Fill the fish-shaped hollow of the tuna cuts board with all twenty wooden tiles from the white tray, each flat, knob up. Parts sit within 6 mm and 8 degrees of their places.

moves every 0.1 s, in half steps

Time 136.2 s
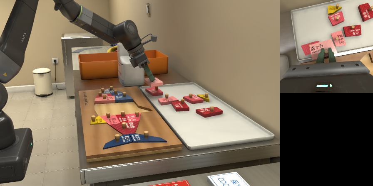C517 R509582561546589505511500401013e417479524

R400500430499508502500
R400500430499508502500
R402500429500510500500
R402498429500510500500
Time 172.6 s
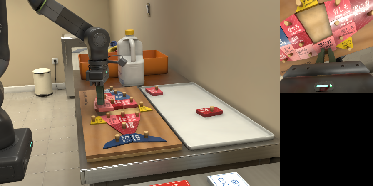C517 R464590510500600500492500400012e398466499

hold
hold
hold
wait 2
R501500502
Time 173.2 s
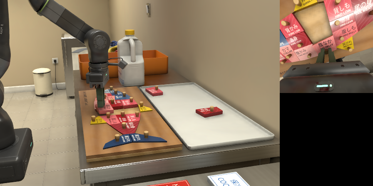C517 R464591510500600500492500400012e399467499

hold
hold
hold
R500500500
R500504500
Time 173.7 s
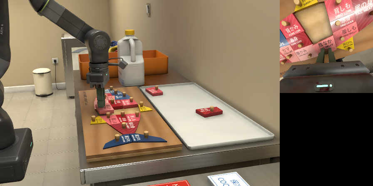C517 R464591510500600500492500400012e400467500

R500508500
R500508500
R500508500
R498510501
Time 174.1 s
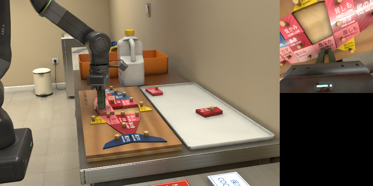C517 R464593510500600500492500400012e401467500

R496510501
R494508502
R492506500
R494506500
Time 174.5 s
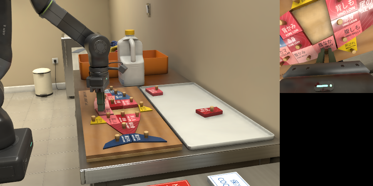C517 R463595510500600500492500400012e402468501

R498504501500500500515
hold
hold
R498498499
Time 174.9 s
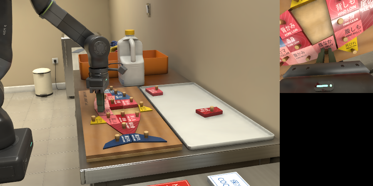C517 R463596511500600500492500400018e402468501

hold
hold
hold
hold
R500482500
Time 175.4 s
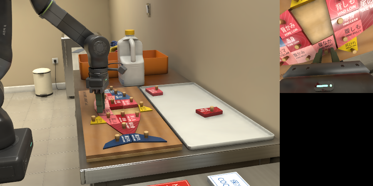C517 R463595510500600500492500400027e402468501

R502464499
R520452497500498500500
R544450492500494500500
R577464487500478500500
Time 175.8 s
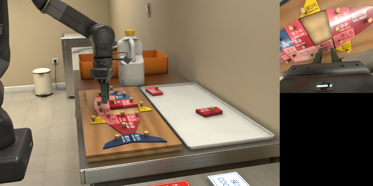C517 R470585509500600500496500400027e399467499

R602482485500460500500
R614494484500444500500
R616498483500434500500
R616498483499428498500
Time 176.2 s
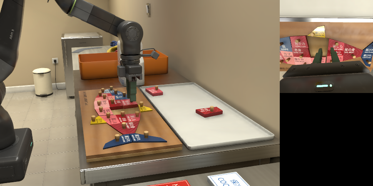C517 R494584506499600500538501408027e416473501

R614500484499428498500
R614500484499428498500
R613500482499428498500
R613498482499426498500
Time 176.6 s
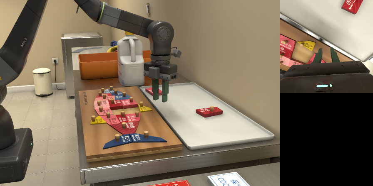C517 R520584502500600500581500441027e434483501

R614498484500426500500
R614500484500430500500
R612502484499436498500
R602510485501452498500
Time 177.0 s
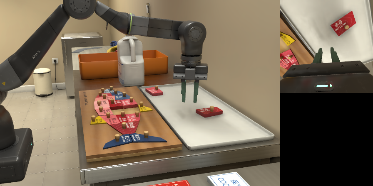C517 R544585499499600500599501486027e453500501

R588520487501470498500
R559526490499486498500
R532524497
R513512501
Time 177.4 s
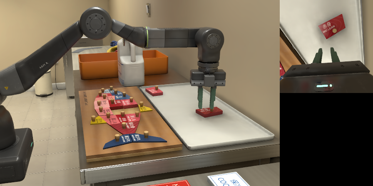C517 R556590497499600500600501496027e464516501

hold
hold
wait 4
R496498501
hold
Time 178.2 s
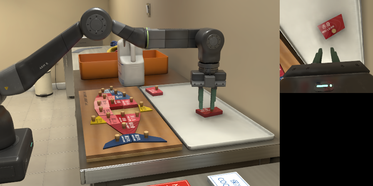C517 R556591497500600500600500496027e464517501

hold
hold
R507496517506514498500
R518496535512530497500
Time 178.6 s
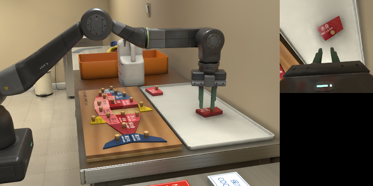C517 R557590500501600503599500489027e464517501

R526498549519550495500
R528498557525564493500
R526494551523556492500
R519494540516538491500
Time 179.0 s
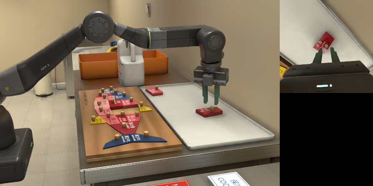C517 R563590511509598516587500451027e465519503

R511498524509518495500
R502498508502506499500
hold
hold
hold
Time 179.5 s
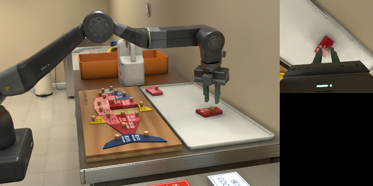C517 R564590513511598517584500446027e465519503

hold
R498518499
R499536498
R500538500
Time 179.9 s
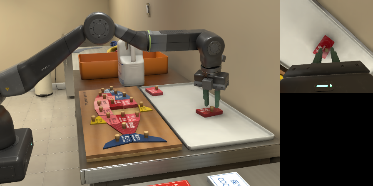C517 R564595512511598517584500446027e466520503

R498524501
R496512501
hold
hold
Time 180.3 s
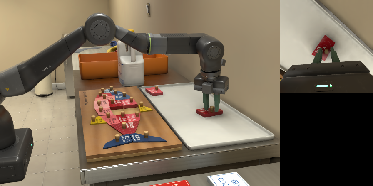C517 R564597513511598517584500446027e466521503

R498498499499500498473
hold
hold
R498498501
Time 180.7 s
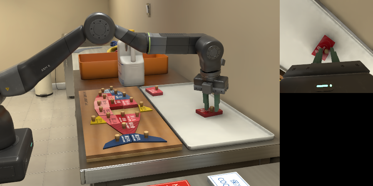C517 R564597513512598517584499446016e466521503

hold
hold
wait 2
R498480501
R496460499
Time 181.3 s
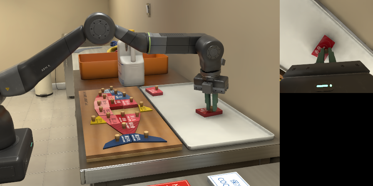C517 R564596513511598517584500446012e466520503

R481438499
R461430500500506500500
R426442501500522500500
R397464501501540502500
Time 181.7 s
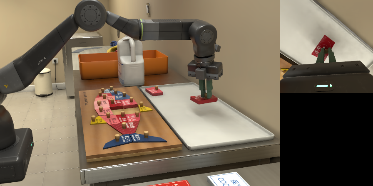C517 R556584513513598517580499440012e457506503

R384482500501560502500
R384494498500572500500
R384502498500576500500
R384500500501578502500
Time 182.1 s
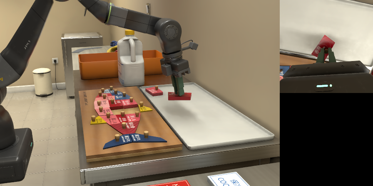C517 R532582513520598509542500409012e436485503

R384500500501578502500
R386500500501578502500
R385500498501578502500
R385500498501578502500
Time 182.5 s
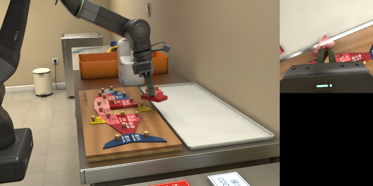C517 R507582513521598497485500401012e418474504

R384500500501576502500
R382504501501570502500
R392516500500550500500
R411530499500528500500
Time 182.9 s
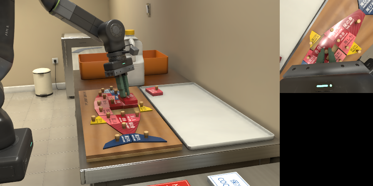C517 R483584513517598487441500419012e403468503

R448538500
R481536499502504501500
R496522499
R499506498500500500500
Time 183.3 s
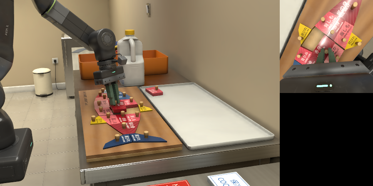C517 R476591513516598487436500423012e403468504

hold
R498500501
hold
R502502499
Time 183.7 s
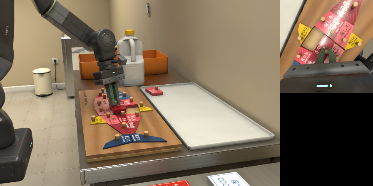C517 R476591513516598487437500423012e403468504

R504506499
R502508499499500498500
R499508498
R498508499
